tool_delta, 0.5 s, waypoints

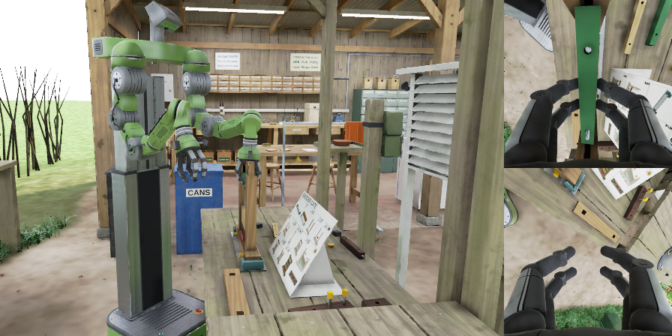R -204 286 1409, 25 91 -32, 63 -40 -66, 36, tips 19 -26 146, 18 27 147, -18 27 147, -18 -27 147. L -18 355 1667, -7 100 2, 99 7 11, 18, tips 19 18 146, 18 -17 146, -18 -16 146, -18 19 146. Base. Camera 1364, 0 18 98, 100 -1 0

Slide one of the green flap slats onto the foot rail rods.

R500499499500500500499t500501500i500500500m500499500r500500500 L499501547459501499486t500490497i499510497m499513496r499486495 B500500500
